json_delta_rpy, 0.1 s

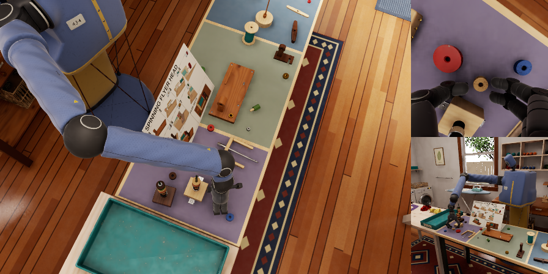R 958 -173 21, 0 0 -100, 69 -72 1, 39, tips 0 -32 159, 15 30 160, -15 30 160. Base. Camera 1058 -457 1430, -20 30 -93, 78 62 3

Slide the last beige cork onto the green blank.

{"arm": {"position": {"x": 0.0, "y": -0.1, "z": -2.4}}}
